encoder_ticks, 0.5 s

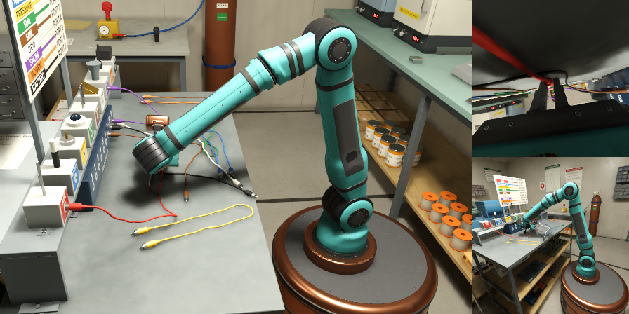R joints -13 12 112 -52 84 127, 680 -31 815, -6 -82 -57, 100 -7 0, 14. Base. Camera 594 1147 1521, -10 -86 -51, -99 10 4
1895,2183,3320,1457,3000,3496,14,0,0,2048

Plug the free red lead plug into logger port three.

1863,2111,3339,1367,2851,3244,0,0,0,2048
